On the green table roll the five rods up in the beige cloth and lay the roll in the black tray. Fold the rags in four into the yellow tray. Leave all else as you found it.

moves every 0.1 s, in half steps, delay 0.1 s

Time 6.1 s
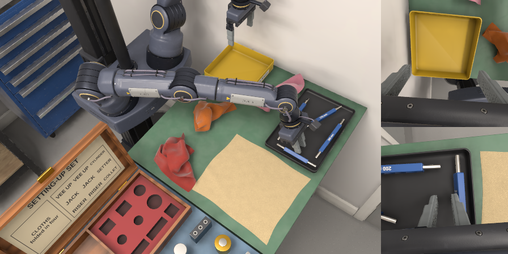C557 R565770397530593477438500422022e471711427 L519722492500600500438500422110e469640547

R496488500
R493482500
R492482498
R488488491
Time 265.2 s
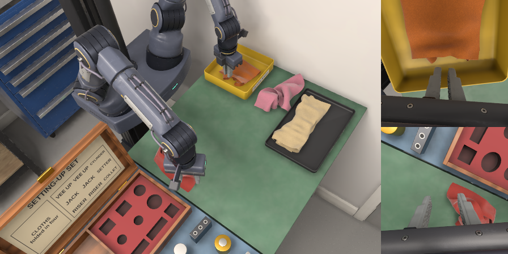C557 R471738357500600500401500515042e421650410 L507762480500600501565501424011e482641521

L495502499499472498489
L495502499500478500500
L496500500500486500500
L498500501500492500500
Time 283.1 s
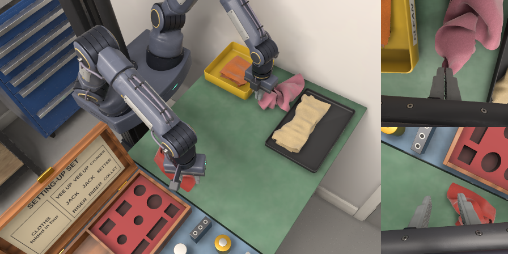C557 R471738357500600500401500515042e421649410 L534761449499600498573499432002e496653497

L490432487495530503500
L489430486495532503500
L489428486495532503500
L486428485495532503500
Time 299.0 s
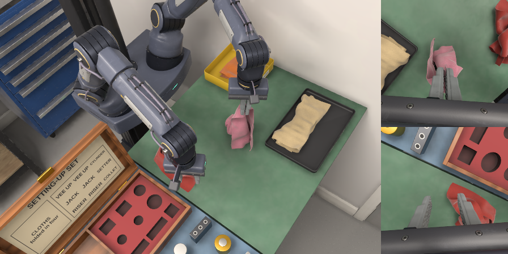C557 R471738357500600500401500515042e421650410 L516723407492599492400492502003e497659486

L499436522499468510500
L499434522499468510500
L500434523498466508500
L500432523500466507500
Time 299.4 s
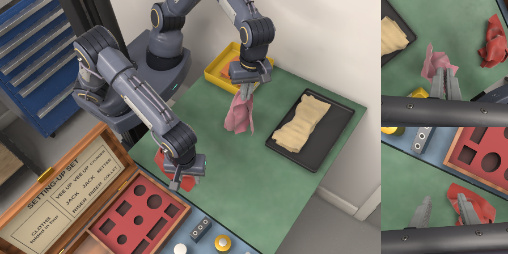C557 R471738357500600500401500515042e421650410 L516708412488599488404485476003e495654492

L500432523500466507500
L499436522499468510500
L499436522499468510500
L501436521498468508500
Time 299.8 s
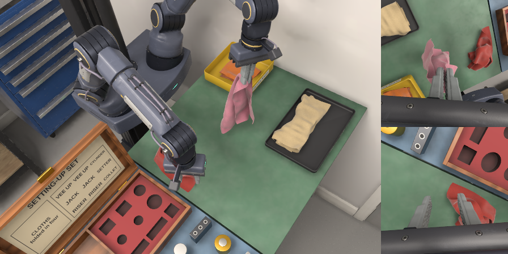C557 R471738357500600500401500515042e421650410 L517697416486598485412480457003e493652495

L499438522500470507500
L499442522500472507500
L500456516499478505500
L499470510498484504500
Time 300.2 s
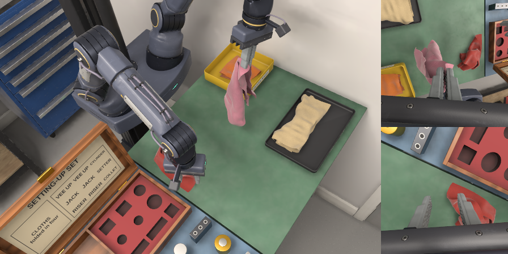C557 R471738357500600500401500515042e421650410 L517684419484597481424476440003e492650497

L499484505499492503500
hold
hold
hold
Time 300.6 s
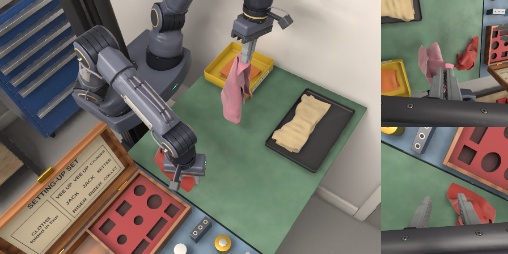C557 R471738357500600500401500515042e421650410 L517682420484597480427474436003e491650498

hold
hold
hold
hold
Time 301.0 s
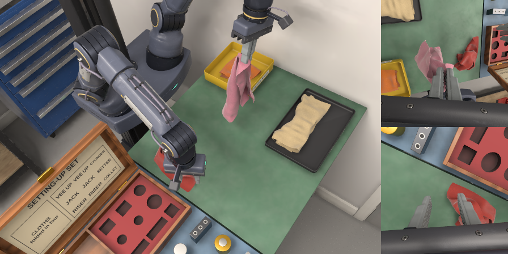C557 R471738357500600500401500515042e421650410 L517682420484597480427474436003e491650498

hold
hold
hold
hold
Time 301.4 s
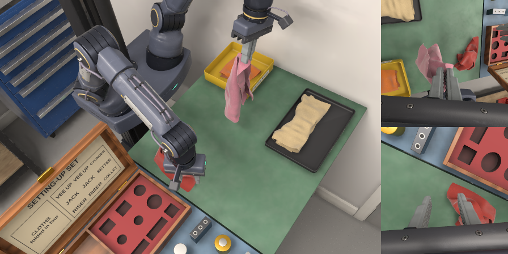C557 R471738357500600500401500515042e421650410 L517682420484597480427474436003e491650498

hold
hold
hold
hold
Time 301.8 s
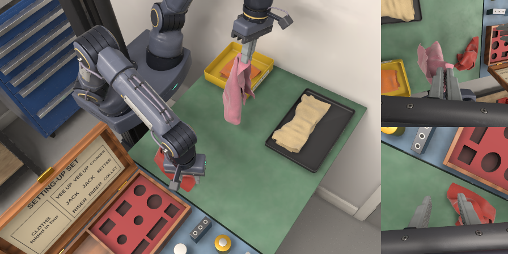C557 R471738357500600500401500515042e421650410 L517682420484597480427474436003e491650498

hold
hold
hold
hold
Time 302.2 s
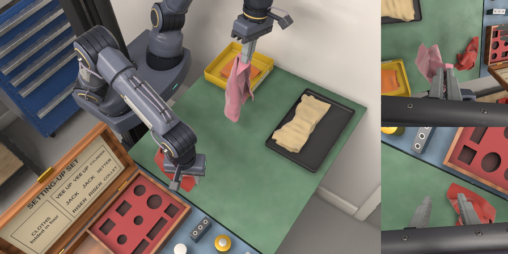C557 R471738357500600500401500515042e421650410 L517682420484597480427474436003e491650498

hold
hold
hold
hold
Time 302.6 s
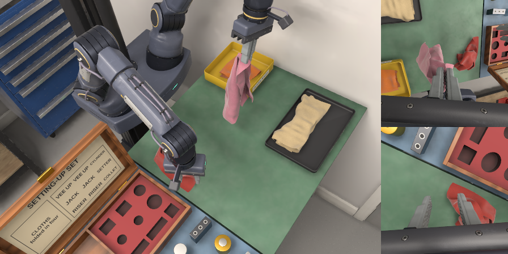C557 R471738357500600500401500515042e421650410 L517682420484597480427474436003e491650498

hold
hold
hold
hold
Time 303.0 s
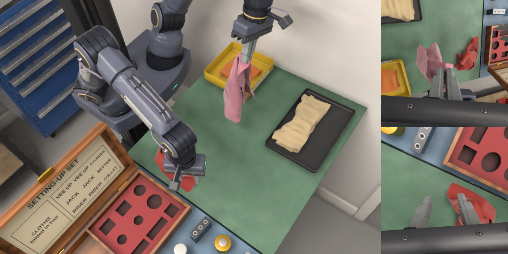C557 R471738357500600500401500515042e421650410 L517682420484597480427474436003e491650498

hold
hold
hold
hold
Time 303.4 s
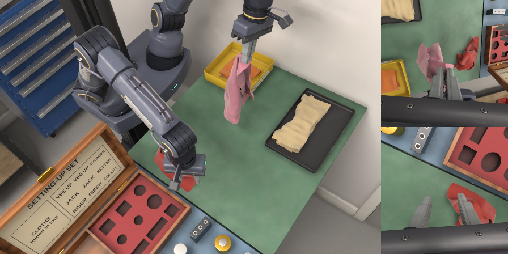C557 R471738357500600500401500515042e421650410 L517682420484597480427474436003e491650498

hold
hold
hold
hold
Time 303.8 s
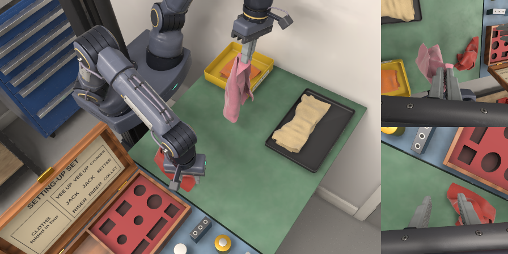C557 R471738357500600500401500515042e421650410 L517682420484597480427474436003e491650498

hold
hold
hold
hold
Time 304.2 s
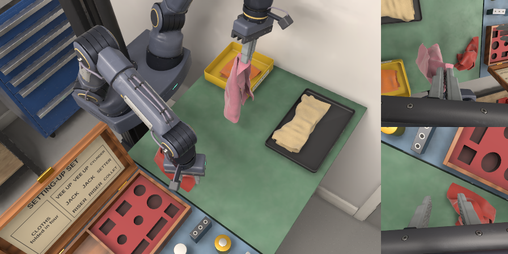C557 R471738357500600500401500515042e421650410 L517682420484597480427474436003e491650498

hold
hold
hold
R502498503503502498500 L499498503500502500500
R509496506509506495500 L499498503499506498500
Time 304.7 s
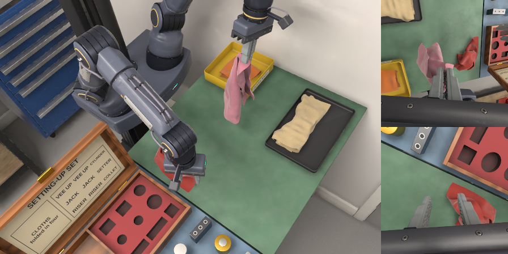C557 R471738357500600500401500515042e421650410 L517682420484597480427474436003e491650498

R515494510514510492500 L499500503498512497500
R520492514519512489495 L498500504498516497500
R524490516523514488500 L497498502497518495500
R526490517527516486500 L498498501495520496500
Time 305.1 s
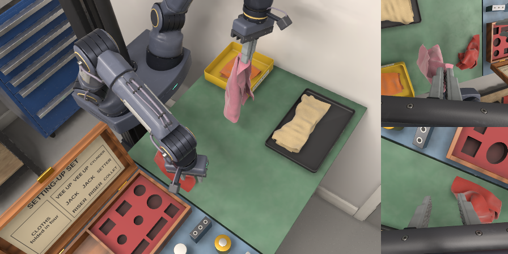C557 R474737358506599509402504521042e421651408 L517682420484597480422475442003e491650498

R527490518527516486500 L498498501495522496500
R526490517526516484496 L499500503495522496500
R526490517526516484500 L497498502497522495500
R526490517527516486500 L498498504497522495500
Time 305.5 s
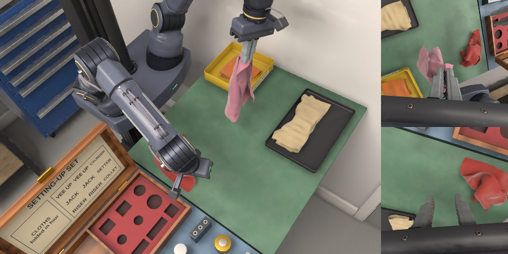C557 R481735362518594527406508534033e421654402 L517682420484596479413476457003e492650499

R527490518527516486500 L498498501497522495500
R526490517526516484497 L499500503497522495500
R524492521527516483500 L498498504497522495500
R523496523527514483500 L498498504495522496500
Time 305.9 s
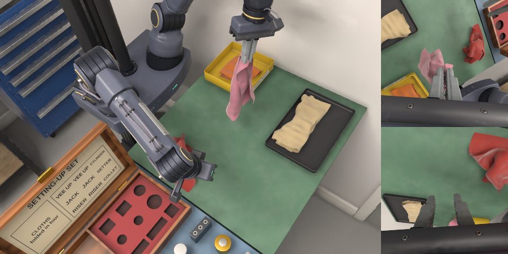C557 R486734365530587540411510545030e420656398 L517682420484597480407478470003e492650498

R522500529527510483500 L499498503495522496500
R521502531527508483500 L499500503495522496500
R520504533527508483500 L498500501497522495500
R520506533529508482500 L498498501497522495500
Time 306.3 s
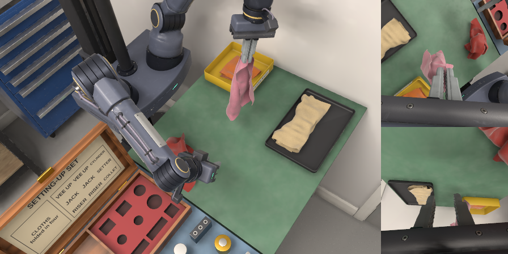C557 R490734370542574552416510554030e419659394 L517682420484597479403481485003e493650499

R520506533529508482500 L499498503497520495500
R518504534529506482500 L499498503497520495500
R519504535529506482500 L498498504495522496500
R518504534529506482500 L498500504495522496500
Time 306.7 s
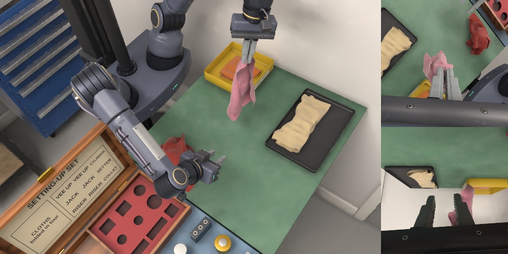C557 R495735377555553565421508560030e418664389 L517682420484597480401484502003e493651499

R520506533527508483500 L498500504497522495500
R520506533527508483500 L499498503497522495500
R520504533527508483500 L498498501497522495500
R518504534529506482500 L499498503495522496500
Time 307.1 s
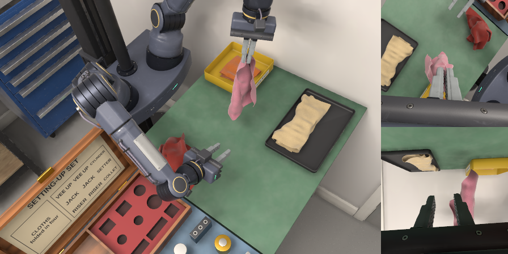C557 R499737382562536570424505565030e418667385 L517682420484597480402487516003e494651499

R517504532526506482500 L498500504495522496500
R514506527522506487496 L499498503497520495500
R512502521517504490500 L499498503497520495500
R507500515512502493500 L498498501497522495500
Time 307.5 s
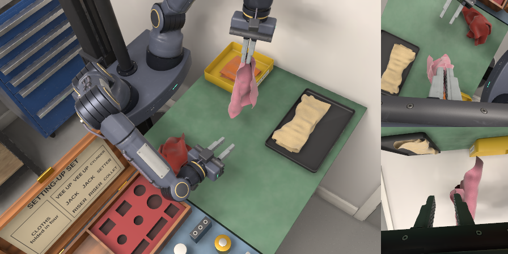C557 R503738388568515571428501569030e419673381 L517682420484597479405491531003e494651499

R502500508 L498500504495522496500
L498500504497522495500
R499498503 L499498503498520497500
L498498501498520497500
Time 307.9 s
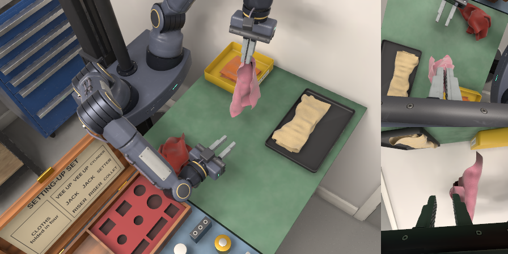C557 R504738390570509571428500570026e419676379 L517682420484597480412495547003e495651499

L499498503496514498500
L499498503496510498500
L498498504
hold
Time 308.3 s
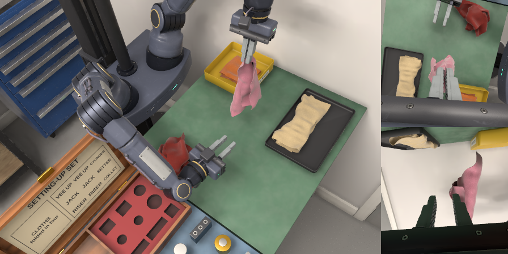C557 R504738390569509571428500570026e419676379 L517682420484596479416498555003e495651499

hold
hold
hold
hold
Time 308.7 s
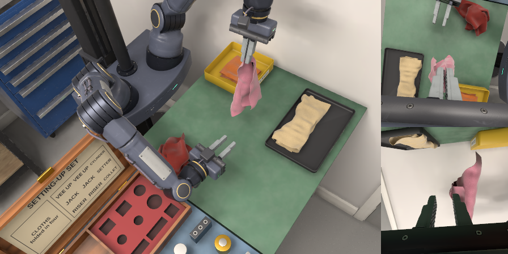C557 R504738390569509571428500570026e419676379 L517682420484596479417498555003e495651500

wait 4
L499500503498500501500
L499500503498500504500
L499498503494498506500
L499498503490496511500
L499498503488496512500
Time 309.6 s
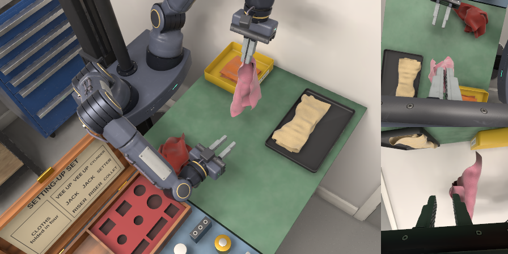C557 R504738390569509571428500570026e419676379 L517682420481595477416497554003e496651500

L499498503488496514500
L500498500488494514500
L501498502487494513500
L499498503488496512500
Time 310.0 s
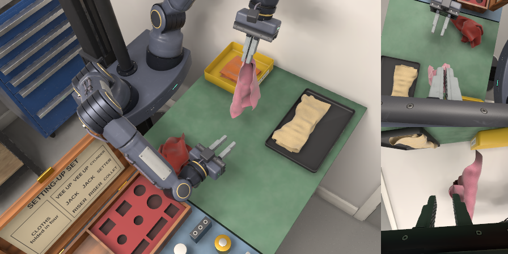C557 R504738390569509571428500570026e419676379 L517682420473591468415493551003e498651505

L499498503487496513500
L498500501488494514500
L498498501488494514500
L498498501489496513500
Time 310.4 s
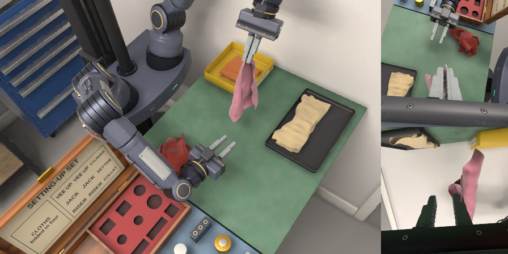C557 R504738390569509571428500570026e419676379 L517682420466585459413489549003e499651510

L499500503488496512500
L499500503487494513500
L499498503487494513500
L501498502489496513500
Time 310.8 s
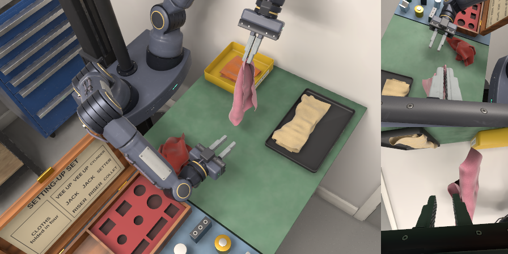C557 R504738390569509571428500570026e419676379 L517682420461578451413485547003e501652514

L500498500490496511500
L498500501492498510500
L498498504494498506500
hold
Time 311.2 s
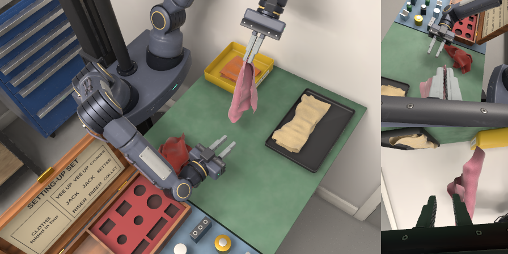C557 R504738390569509571428500570026e419676379 L518682420456571445413482546003e502652518

hold
hold
hold
hold
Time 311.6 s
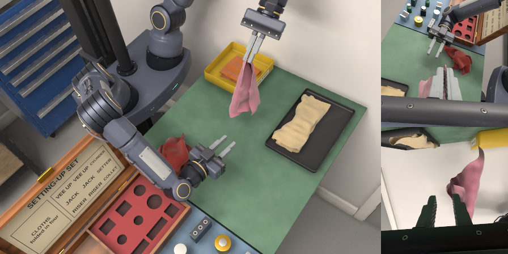C557 R504738390569509571428500570026e419676379 L518682420456571445413482546003e502652518

hold
hold
hold
hold
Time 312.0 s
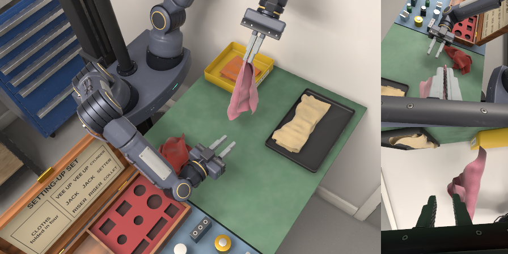C557 R504738390569509571428500570026e419676379 L518682420456571445413482546003e502652518

hold
hold
hold
hold
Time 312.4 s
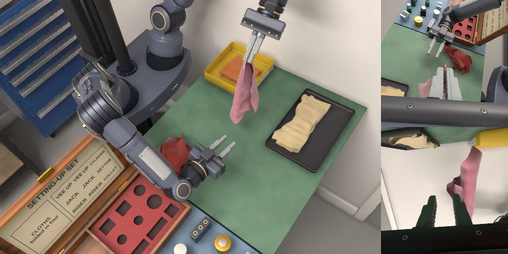C557 R504738390569509571428500570026e419676379 L518682420456571445413482546003e502652518

hold
hold
hold
hold
